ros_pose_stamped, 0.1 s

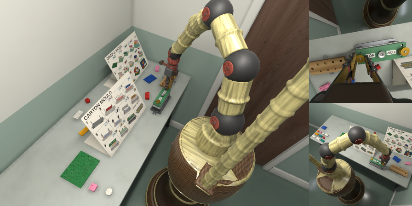R 462 -314 113, 0 0 -100, -3 100 0, 27. Base. Camera 79 555 993, 31 -58 -75, -81 -57 11
pose: {position: {x: 0.4617, y: -0.3142, z: 0.1132}, orientation: {x: 0.017, y: -1.000, z: 0.000, w: 0.001}}
gripper: {position: 0.0271}
base: {forward: 0.0000, left: 0.0000, turn_left: 0.000}

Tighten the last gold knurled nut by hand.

pose: {position: {x: 0.4621, y: -0.3145, z: 0.1133}, orientation: {x: -0.168, y: -0.986, z: 0.000, w: 0.000}}
gripper: {position: 0.0373}
base: {forward: -0.0001, left: -0.0003, turn_left: 0.000}
